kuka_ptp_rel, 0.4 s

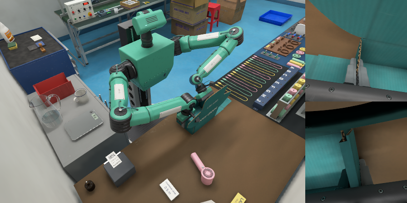R joints 99 34 -102 113 -87 80 -100, 507 -100 29, 1 0 -100, -2 -100 0, 15. L joints 112 30 -123 132 40 -76 115, 548 107 64, 76 -1 -66, -2 -100 0, 2. Torso joints 513. Base. Camera 912 -649 931, -55 42 -72, 65 76 -5

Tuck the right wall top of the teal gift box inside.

R: PTP_REL {A1 0.21, A2 -0.02, A3 0.56, A4 0.00, A5 0.60, A6 -0.01, A7 -0.04}
R: GRIP(14.4)
L: PTP_REL {A1 0.83, A2 0.35, A3 0.83, A4 -0.36, A5 2.77, A6 1.18, A7 -1.55}
L: GRIP(0.0)
